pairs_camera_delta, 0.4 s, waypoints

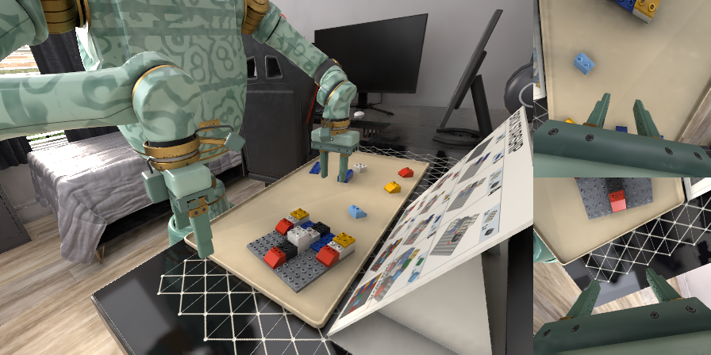R -114 87 398, 6 90 42, 60 30 -74, 80. L 179 -7 691, 7 91 41, -75 -22 62, 41. Base. Camera 372, -7 -91 -42

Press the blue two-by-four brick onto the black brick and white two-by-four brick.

R: position x=+0 y=+0 z=+0 | L: position x=+72 y=-42 z=+117 rotation rx=-0.2 ry=-6.5 rz=-2.9 | base forward=+0 left=+0 turn_left=+0.0
